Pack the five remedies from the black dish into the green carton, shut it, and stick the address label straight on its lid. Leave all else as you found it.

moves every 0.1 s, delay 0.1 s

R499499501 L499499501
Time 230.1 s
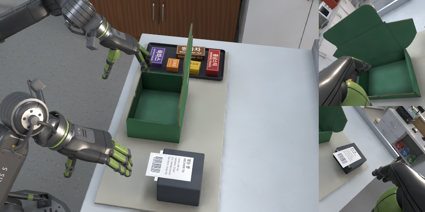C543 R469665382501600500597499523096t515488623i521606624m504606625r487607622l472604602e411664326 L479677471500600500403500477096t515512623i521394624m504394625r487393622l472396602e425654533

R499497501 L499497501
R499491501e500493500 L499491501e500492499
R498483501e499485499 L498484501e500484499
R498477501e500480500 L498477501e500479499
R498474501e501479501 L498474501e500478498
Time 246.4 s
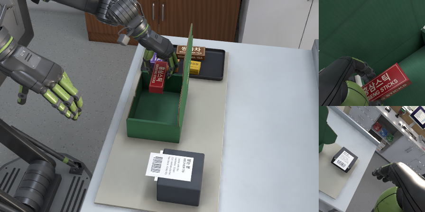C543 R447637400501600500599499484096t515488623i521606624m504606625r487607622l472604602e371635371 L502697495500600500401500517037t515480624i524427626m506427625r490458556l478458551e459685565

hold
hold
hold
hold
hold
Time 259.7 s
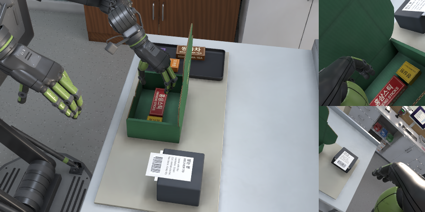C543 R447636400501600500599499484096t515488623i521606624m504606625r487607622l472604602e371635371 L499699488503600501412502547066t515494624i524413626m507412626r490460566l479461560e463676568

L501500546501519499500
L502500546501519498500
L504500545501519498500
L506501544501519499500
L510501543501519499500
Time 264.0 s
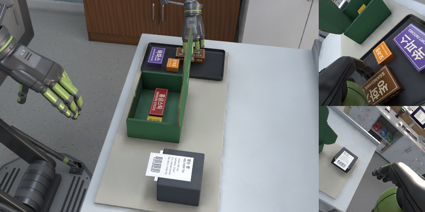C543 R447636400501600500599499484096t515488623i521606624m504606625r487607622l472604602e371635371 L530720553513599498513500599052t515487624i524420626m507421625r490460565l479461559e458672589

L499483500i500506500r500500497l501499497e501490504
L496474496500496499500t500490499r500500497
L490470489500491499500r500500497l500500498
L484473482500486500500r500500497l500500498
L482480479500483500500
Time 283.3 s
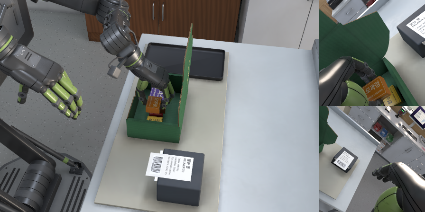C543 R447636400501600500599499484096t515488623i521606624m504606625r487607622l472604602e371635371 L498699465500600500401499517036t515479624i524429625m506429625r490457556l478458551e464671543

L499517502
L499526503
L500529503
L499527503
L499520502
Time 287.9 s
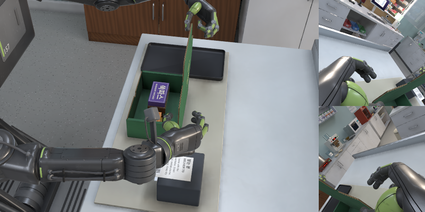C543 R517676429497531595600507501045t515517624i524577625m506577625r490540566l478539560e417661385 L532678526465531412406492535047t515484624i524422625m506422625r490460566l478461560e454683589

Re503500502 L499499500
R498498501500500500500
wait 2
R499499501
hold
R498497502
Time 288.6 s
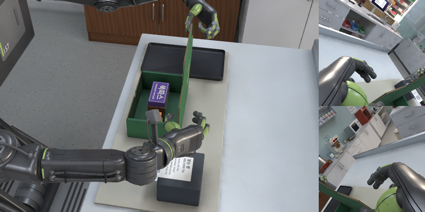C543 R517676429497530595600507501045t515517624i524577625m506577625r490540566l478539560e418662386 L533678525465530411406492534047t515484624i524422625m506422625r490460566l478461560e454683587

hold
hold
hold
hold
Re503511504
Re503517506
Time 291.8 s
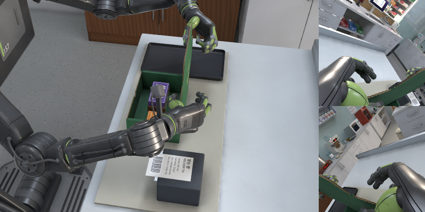C543 R520677449500531595600507497046t515517624i524577625m506577625r490540566l478539560e426692412 L529678505468530410405493531044t515483624i523423625m507424625r490460566l479461560e454687582

R498499505500517499500 L496499496500482500500
R497498503500518499500 L497498499500481500500
R497499502501519500500 L497498500500481500500
R497500502501519500500 L496499500500482500500
R496499501500518500500 L496500500500482500500
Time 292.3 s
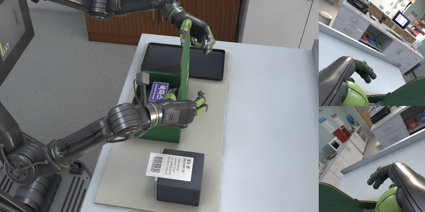C543 R521678451532530590593507465046t515516624i524577625m506577625r490541566l478539560e418702413 L529678504499531405400492498045t515483624i523423625m507424625r490460566l479461560e447693588

R495499501500518500500t500501501 L496500500500482500500
R495499501501518499500r499499501e494517521 L495499501499481500500
R495499501501519499500l501499501 L495499501499481500500
R494499502500519500500 L495500501500481500500t500499501
R494500502500519501500t501503500e498510521 L495500501500480500500t500498501
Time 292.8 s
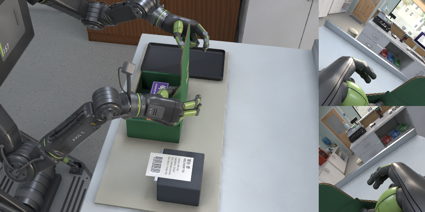C543 R520678449560530574576507435047t514515625i524577625m506577625r490540566l478539559e413710420 L529679505531530410406493466046t515484624i523423625m507424625r490460566l479461559e442701585

R495500502500518500500e498506515 L494500500500480500500
R494499503500517500500l501500500e500504511 L493500499500482501500
R493499509500511500500e501501505 L491499494500489501500
R493498515r501500499e502499498 L488498489
R493497519500498501500t500500499e503498498 L487498485500501500500
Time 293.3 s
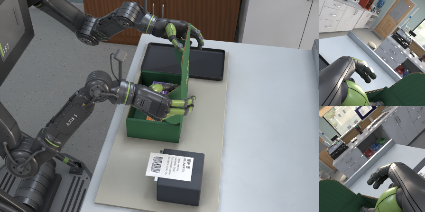C543 R517677451578530556557506418044t515518625i524577625m506577625r489540567l479539560e411714427 L526678504554530421419493442044t515483625i523423625m507424625r490460566l479461560e438709573

R493498521500495501500e502499500 L486499483500505501500t500501499
R492501520500494501500t500499500 L486501484500506501500r500500501
R490504517500494501500 L486504487500505500500e498501502
R487509512 L484508493500503500500r500501501e493504504
R484513508 L483512499
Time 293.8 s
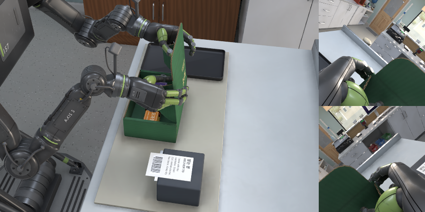C543 R513678460572530562563507423045t515517624i524577625m506577625r490540566l479539560e411714426 L518679497548529417415493448045t515483624i523423625m507424625r490459566l479461560e437711571

R485516505 L483516501500501501500
R486517503500500499500r499499500 L485518501
R487518503500500498500 L487519501500500499500
R487518503500500497500 L487519502500500497500
R487518503499500495500r500500501 L486519502499500495500r499500500
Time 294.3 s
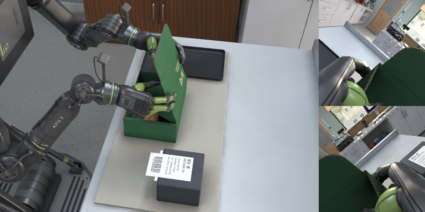C543 R505687462573529562564505423045t515517624i524577625m506578625r490540565l479539560e400719427 L511687498548529417414494449047t515483624i523423625m507421626r490460566l479461560e429716574

R487518503499500494500m500499500 L486520502499500494500
R487517503499500493500m500498500 L486519502499500494500m498505499r500499500
R489514503499500493500r500500501 L488517501499500495500e477508505
R493509502m499497500 L493512500499500497500m497506499
Rm499497500 Lm497506499
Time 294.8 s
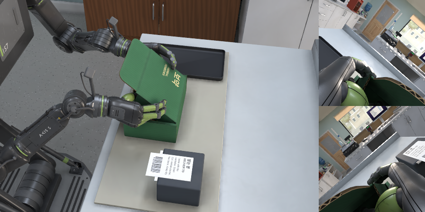C543 R499695463576522562564496423046t515517625i524577625m507578625r490540566l479539560e385725429 L504695499551521416414504449047t515483624i523423625m508420626r490459566l479461560e415721577

Lm497507499
Rm499496499
R501499500t500496500i500503500m499500499 L500503499t500503500i500497500m498503499
R504494499501500504500m499501500r501500501 L504498499501500505500m498502499r500501500
R508488496502501507500t500497500m499502500 L510492500502501508500m499501499
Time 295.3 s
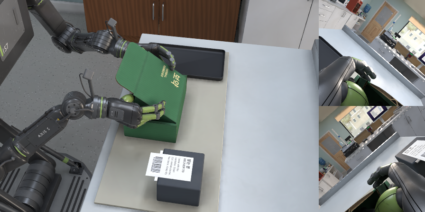C543 R499695463576522562564497423048t515515625i524579625m507578625r490540566l479539560e384725429 L504695499551521416414504449048t515485624i523422625m506422625r490459566l479461560e414722578

R508485489502502508500m499502500e524491489 L514488504502501509500m499501499
R505484484501502508500 L514486509501500509500
R495478484501501506500m500501500 L506481515501500507500m500499500r501500501
R485471486500500503500r499500500 L496477519501501504500m501498500
R481465485494499501500m501500500r499500499 L490470523503503499500m501498501e510483527
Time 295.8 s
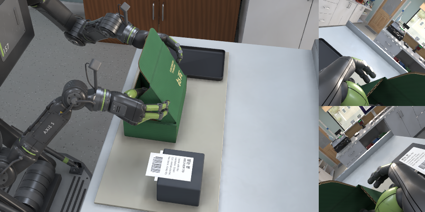C543 R500686456574530561562507422052t515513625i524580625m506580625r491540567l479539560e394721423 L509688504546530416414493450050t515486624i523420625m505422624r490460566l479461560e426716581

R483462484489498499500 L490466524505507496500m501498501r499500500e510477535
R491465485485497499500 L498475523507510493500e506473540
R498472488482497499500 L506486523508513491500e501471543
R499474495481497498500 L511491523509514491500e498468543
R496474504482497498500 L511491523509514491500
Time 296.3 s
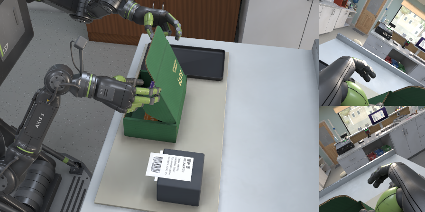C543 R494669449572543555565487425052t515513625i524580625m506580625r490540566l479539560e402711410 L508676516535536413406508466051t515486624i523420625m506420625r490460566l479461560e429703599

R494472512482497498500 L511494519509513491500
R493473517481497498500 L511498514509513491500
R494474519481497498500 L512501508509514491500
R495477520482497499500e530473501 L514504503509514490500
R496480521482497499500 L515508497509513490500
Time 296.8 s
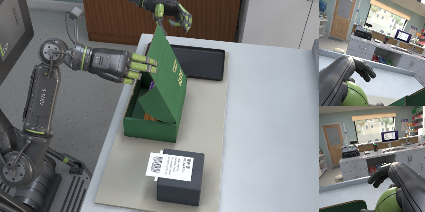C543 R492656456571558541568460439052t515513625i524580625m506580625r490540566l479539560e417699407 L515676524519546413404528494051t515486624i523420625m506420625r490460566l479461560e430685615

R496483523482497498500 L515511492510513491500
R497487525482497498500 L515513488510513491500
R498490526482496498500 L515513486510514490500
R499494528482496499500 L514514485510514490500
R500498529482497499500e519481515 L514513485509514490500
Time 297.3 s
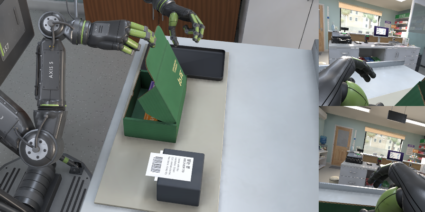C543 R491649469571567523570440460052t515513625i524580625m506580625r490540566l479539560e431686412 L523683519507559419412542523051t515486624i523420625m506420625r490460566l479461560e439679611

R501500531481497498500e518481516 L514514485509514491500
R502502532482497498500e517482518 L513513485510513490500
R502504531483497499500 L511513484510513490500
R501504529483497499500 L509513484510514490500
R501502523487497499500 L508513483510514490500
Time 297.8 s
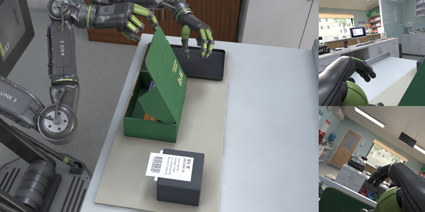C543 R492651486571570502570429487052t515513625i524580625m506580625r490540566l479539560e440676421 L531692511499571430430550552051t515486624i523420625m506420625r490460566l479461560e450684595

R500501515491498499500 L506514482510513490500
R499500507 L503514482509513491500
L501514482509513491500
R498499499500500500500 L500514481510513490500
L498514480510513490500
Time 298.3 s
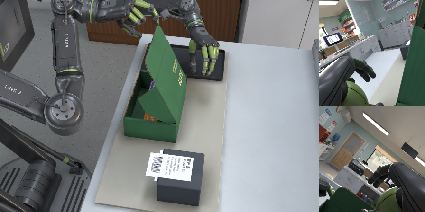C543 R493651492572569496569428496052t515513625i524580625m506580625r490540566l479539560e443673427 L534701503496583444456549575051t515486624i523420625m506420625r490460566l479461560e458681579

L495514480510513491500
L494514480510513491500
L493513480509513491500
L493512481508512491500
L494509485507510493500
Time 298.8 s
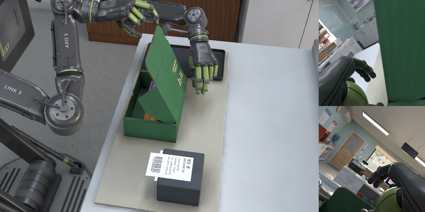C543 R493651492572569496569428497052t515513625i524580625m506580625r490540566l479539560e443673427 L532709492499592460484539591051t515486624i523420625m506420625r490460566l479461560e463677565

R499499500 L495507489505507495500
hold
L499500499501501499500
hold
hold
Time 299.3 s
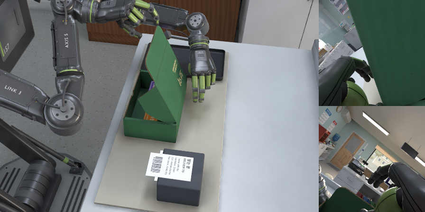C543 R493651492572569496569428497052t515513625i524580625m506580625r490540566l479539560e443673427 L531712489502594466495534594051t515486624i523420625m506420625r490460566l479461560e464675559

hold
hold
R499499499 L497499499
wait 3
R504503499500499501500t500512500i500488500m500488500 L496499500t500488500i500511500m500512500
R510508499500499503500 L493500500
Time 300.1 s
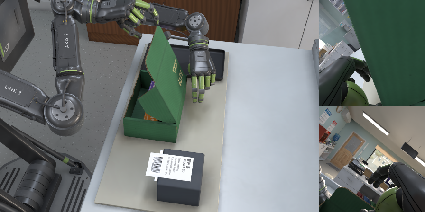C543 R493651491572569496569428497052t515513625i524580625m506580625r490540566l479539560e443673427 L531712489502594466495534594051t515486624i523420625m506420625r490460566l479461560e464675559

R511512499t500512500i500488500m500488500 L491501500t500489500i500512500m500513500
R508514498t500504500m500495500 L491501500t500491500i500510500m500506500
R505513498t500504500i500496500m500496500 L491501499t500492500i500504500m500506500
R503511499t500503499m500498499 L493500499t500498500i500504500m500505500
R501506499t501511497i499494498m500494498r500501498l500501498 L495499500t500497500
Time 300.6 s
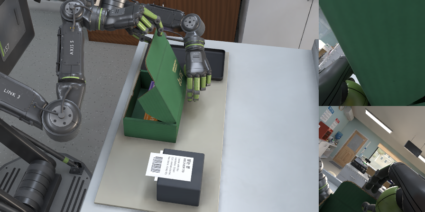C543 R498658491570571496571430497024t515527625i524565625m506565625r490540566l479539560e441677425 L527713488502594466495534594019t515470624i523437625m506436626r490460566l479461560e462679563

Rt500501500i499500500m500499500r500501500l500501500 Lt501498499i500503499m500502499r500499499l500500499
Ri500502501m500501501l500500501 Lt501492498i500505499m500504498r500500497l500500497
Ri501503501r500500501 Lt501491498i499505499m500504498l501500497
Rt500503500i501495500m500496500 Lr500500497
R499498500t500505500m500495500 Lt500505502i500497501m500497501r500500502l500500502
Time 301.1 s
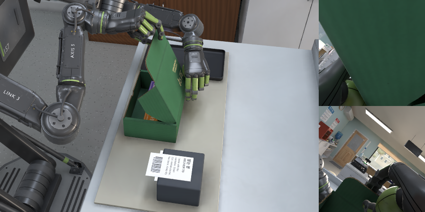C543 R499660491570571496571429497019t515530624i524564626m507564625r490541566l479539560e441678424 L526713489502594466495534594005t515462623i523442624m506442624r490460564l479461557e462679564

Rt500505500i500494500m500495500e501496499 Li501496501m500496502r500500502l500500502
Rt500504500i500494500m500495500 Lr500500502
Rt500504500i500494500m500495500 L499499500t500504501r500499501l500500501
Rt500504500i500494500m500495500
Rt500504500i499500499m500495500 Lt500502500
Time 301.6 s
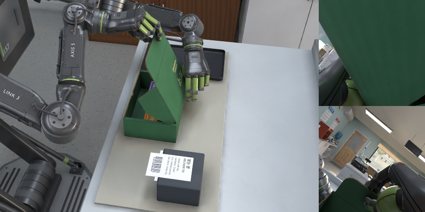C543 R499660491570571496571429497004t515536624i524556626m507556625r490540566l479539560e441677424 L526713488502594466495534594013t515467625i524440625m506439625r490460566l479461559e462679564

Rt500501500i499497499m500499500
Rt501509497i498493498m499497498r500500498l500500499
Rt502517493i497488496m499493495r500500497l500500497
Rt502522490i497487494m499491494r500500497l501500497
R497501500500500497500i497487494r500500497l501501497 Lt500499500
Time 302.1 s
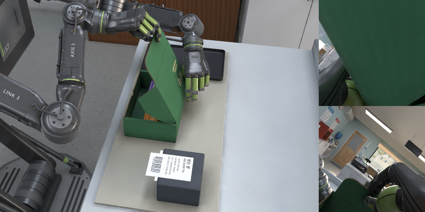C543 R499660491570571496571429497000t515539624i524554626m506552625r490540565l478539559e441677424 L526713488502594466495534594014t515469625i524440625m506439625r490460566l478461559e462679564

R494502500500500493500t502521491i497487495m499491496r500500497
R491504501500500488500r500500497l500500498
R490506501499500485500r500500497l500500498
R490508501499500484500
R490509501499500483500m500491495r500501497l500501498e490512491
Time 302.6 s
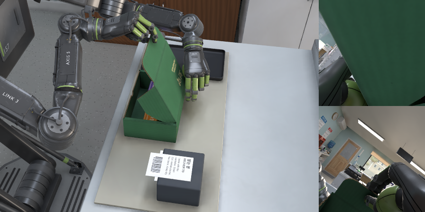C543 R496661491581559496559419497000t515540624i524553626m505552625r490540560l479540555e438681422 L526713489502594466495534594013t515468625i524440625m506439625r490460566l478461559e462679564

R490511501499500483500e490512491
R490513501499500482500e489513493
R491514501499500483500t501520492i496486494r500501499l500501498
R492516501499499483500
R492518501499499483500
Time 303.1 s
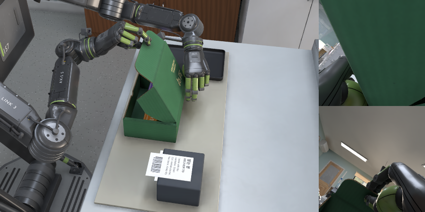C543 R492665492595530495530404498000t515541623i524554626m506553625r490541557l478541552e433688418 L526713489502594466495534594013t515468625i524440625m506439625r490460566l478461559e462679564

R493520501499500484500t502518492m499489494r499501499
R495520500499500486500
R495521500499500487500e496507502
R496520500499500488500
R497520500499500490500
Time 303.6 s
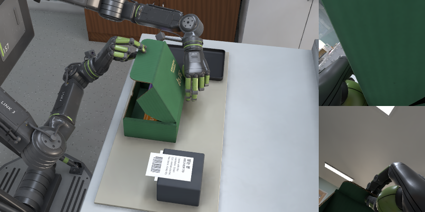C543 R489673492600500495501400500000t514540624i523553626m506553625r490543556l478542551e429694418 L526714489502594466495534594013t515468625i524440625m506439625r490460566l478461559e462679564

R498518499500500492500
R499515499500500493500
R499511500
hold
Rt503521491i499489495
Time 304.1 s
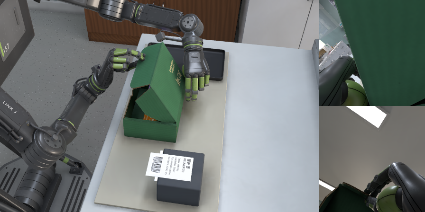C543 R488680493599485496485401501000t514539624i522552625m506553624r489543556l478542551e428697421 L526713489502594466495534594013t515468625i524440625m506439625r490460566l478461559e462679564

R501501499
Rt502516494i498492497m500493497 Lt501499500
R501503499500500502500t500506498i498497499m500497499
R501506499500499503500t500499500i498501500m500501500
R501507499500499504500t500497500i499503500m500503500
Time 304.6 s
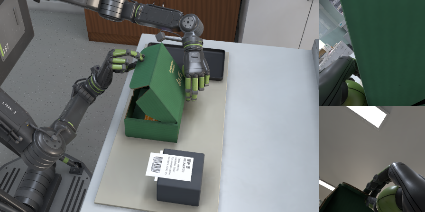C543 R488681493599486496486401501000t514539624i523552626m506553625r489543556l478542551e427697421 L526713488502594466495534594013t515467624i524440625m506439625r490460566l478461559e462679564

R501507499500500505500t500495500i499505500m500504500
R500508499500500507500t500484500i500516499m499515499r500500503l500498504
R499508499500500510500t501487500i500517499m499517499r500499504l500499503
R499508499500501513500i500516497m500515499r500498507l501498505
R498507500501501515500i500509498m500508500l501500503e498500496 Lt500501500
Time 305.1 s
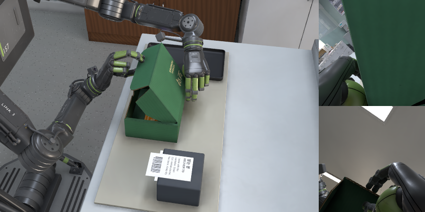C543 R488685493600497497497400501030t514525624i523570626m506570624r490542559l478540554e425699419 L526713488502594466495534594012t515467624i524440625m506439625r490460566l478461559e462679564

R497506500501500517500i501503498r500501503l500500503
R497506500501500518500i501499500m500498500r500500502l500500502
R497506500501500519500i501497500m501494500r500500502
R497506500500500519500i500495502m501491500l501500501
R497505500500500518500i500494502m500489500r500499501l501500501e502498499
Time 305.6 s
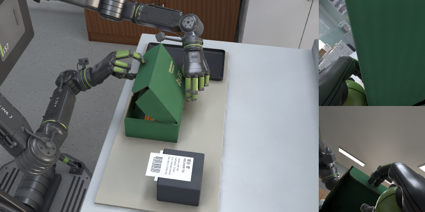C543 R487690492596527497527404499042t515522624i524577624m506582625r490541565l478540558e424699417 L526713488502594466495534594013t515467624i524440625m506439625r490460566l478461559e462679564

R498503500501500517500m500490499e504496501
R499502500501500515500m500492499 Lt501500500
R499501500500500513500m500494500l500500501
hold
R500499500500500503500
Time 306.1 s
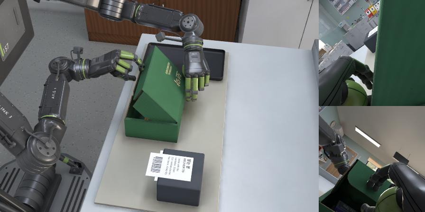C543 R485692493584554497554416499033t515523624i524572626m506569624r490540566l479539559e425699418 L526713488502594466495534594013t515467624i524440625m506439625r490460566l478461559e462679564

Rm500500501
Rm500501501
Rm500502501 L499498500
Rm500503501 L499489501502499500500
Rm500504502 L498480501505499500500
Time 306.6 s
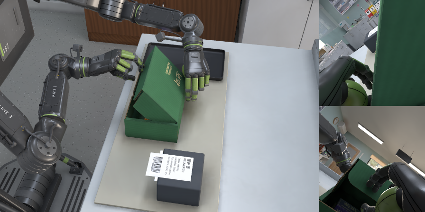C543 R485692493583556497556417499032t515523624i524571626m506568624r490540566l478540560e425698418 L526713488502594466495534594013t515467624i524440625m506439625r490460566l478461559e462679564

Rm500504502 L494473501509499500500e507480506
Rm500503501 L489470500512500501500e507476505
Rm500503501 L483471501512500501500e505479507
L478474501510500501500e503483510
L477475503508500501500t501500500
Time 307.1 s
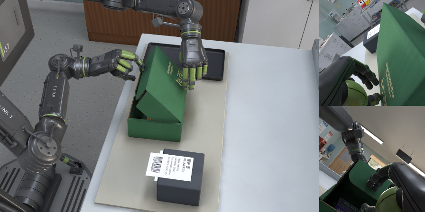C543 R485692493583556497556417499034t515523624i524572626m506571626r490540566l478540560e425698418 L522701489501598482494518598013t514467624i524439625m506439625r490460566l478461559e465670567

Rm500502500 L477476503507500501500
Rm500502500 L480480502505500500500
R500501499 L483484501504500500500
R498506499500500501500 L485494502
R496512499500501503500m500503501 L487504502501501501500
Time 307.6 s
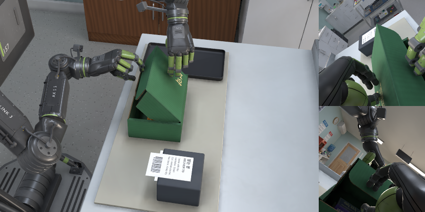C543 R485693493583556497556417499034t515523624i524572626m506571625r490540566l478540560e425699418 L512689491501600494493506600013t515467624i523439625m506439625r490460566l478461559e465663573

R497515498500501504500 L489509501
R498514498501500504500 L491508501
R499508498 L493506500
R500503498m500504501
Rm500504502 Li501500501
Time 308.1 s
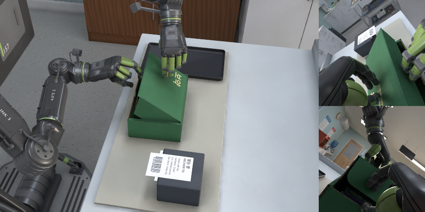C543 R483699493580560497560420498033t515523624i524571625m506571625r490540566l478540560e422701418 L507691492501600495493505600013t515467624i523439625m506439625r490460566l478461559e464665576

hold
R500500498m500505502 L498502500500500500500
R500505498500499501500e500497494 L496505501500498500500i501500500
R499510497500497501500 L494509502500497500500
R497512498500497501500 L493511502
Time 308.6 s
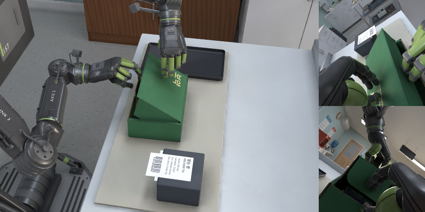C543 R483701492579561498561421499033t515523624i524571626m507570625r490540566l478540560e422701417 L507692492501600494492506599013t515467624i524439626m506439625r490460566l478461559e464666577

R495511499 L493512501
R496510499m499506501 L493513501501500501500i501501499
R496508499 L494512501
R498504499 L495510501t501502501
Li500501500
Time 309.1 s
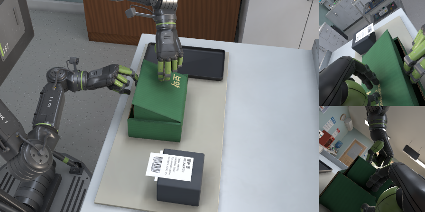C543 R481707492579561500561421501033t515523624i524571626m506570625r490540566l478540560e419703415 L504696493501600495489506599012t514466624i524439625m506439625r490460566l478461559e463668579

Rm500508501 Lt502503501
Lt503504501
R500498499t500504500i500494500m500499501
R491498500m500497500 Lt504504501i499501500
R481497499t500504500i500494500m500496500e496503500
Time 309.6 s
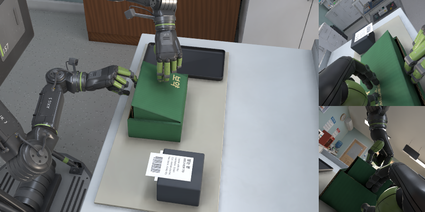C543 R480708492579561500561421500028t515525624i524568626m506567625r490540566l478540560e419703415 L504697493501600495490505599012t513466624i524439625m506439625r490460566l478461559e463669579

R474496490500501498500t500503500i500496500m500496500e491502491 L498508501t504504501
R473496477500502496500t500503500i500498500e484499480 L497512501500501500500t504504501
R484495463500503495500t500502500i500498500m500499500e481491467 L497515501t503505501i500499500
R498493453499503495500t500509498i499495498m500496498r500501498l501500498e480481459 L498514500
R505493449499503495500t500502499i500499499m500498499r500501500l501500500e478476457 L498514500
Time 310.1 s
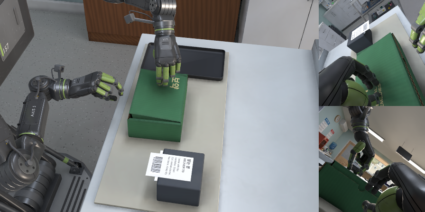C543 R470706480582557497557418499019t515529624i524563626m506563625r490540566l478540560e412702407 L503702493501600495490505599013t516467624i523440625m506439625r490460566l478461559e462671580

R506493449500503494500t500499500i500502500m500501500r500500501e476474459 L499512500t501504501
R505493449500503494500t500497501m500502501e474473463 Lt501503501
R505493449499503494500e473471467
R506494449499504494500e473472472 Lt500503501
R507494449500504494500e473473476
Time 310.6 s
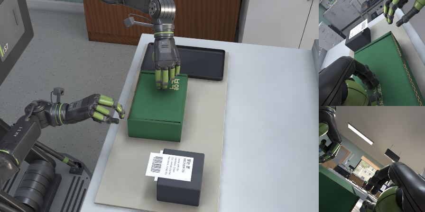C543 R474702452588547492547412497018t515530624i524563625m506563625r490540566l479539560e399688385 L503704493501600495490505599014t516468624i523439625m506439625r490460566l478461559e461672580

R508496450500503494500e475475481 Lt500502501
R510500451499503494500
R514504454499504494500 L500507501t499502501
R516508459500503495500
R515508468500502496500 Lt499501501
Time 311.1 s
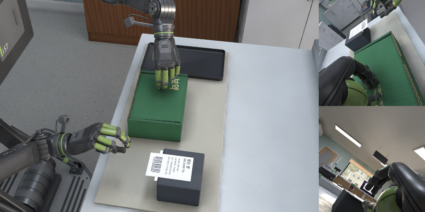C543 R480702425592537486537407495018t515530624i524563625m506563625r490540566l479539560e386676376 L503704493500600495490505599014t516468625i523439625m506439625r490460566l478461559e461672580

R511506478499502497500
R506503490 Lt499501500
Lt498501500
hold
Lt498501500
hold
